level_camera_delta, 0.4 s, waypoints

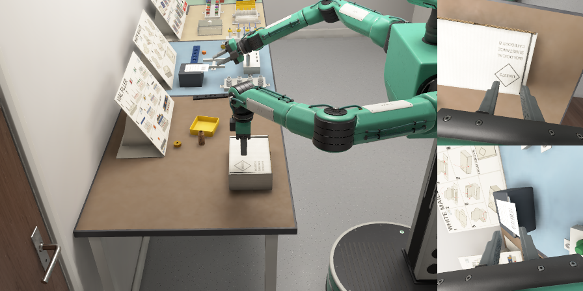R -55 960 2068, -89 45 5, 45 89 0, 30. L 41 921 1279, 0 100 0, -6 0 -100, 36. Base. Camera 1075, -3 58 82, 100 5 0

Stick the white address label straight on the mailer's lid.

R452530505500501500500 L499501500
